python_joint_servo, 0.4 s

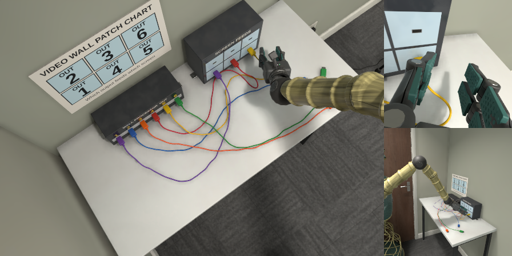R joints 136 19 0 103 35 37 149, 903 -463 104, 75 -42 -51, -51 -86 -4, 46. Torso joints 527. Base. Camera 478 51 1185, 31 -11 -94, -54 -84 -8
arm.servo_j([2.374, 0.327, -0.003, 1.806, 0.620, 0.639, 2.600])
arm.gripper.move(0.046)
torso.move(0.527)
base.move(0.000, 0.000, 0.000)

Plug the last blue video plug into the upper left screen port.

arm.servo_j([2.344, 0.186, -0.044, 1.762, 1.078, 0.707, 2.533])
